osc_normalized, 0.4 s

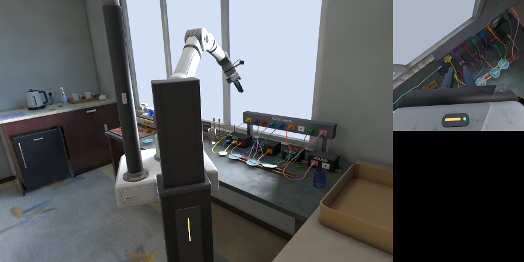R 566 -498 392, -1 -49 -87, -100 1 0, 22. Base. Camera -852 88 615, 93 -19 -30, -22 -97 -6

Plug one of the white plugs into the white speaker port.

[-0.004, -0.002, 0.002, 0.005, -0.005, 0.007, 0.60, 0.427, 0.000, 0.000]
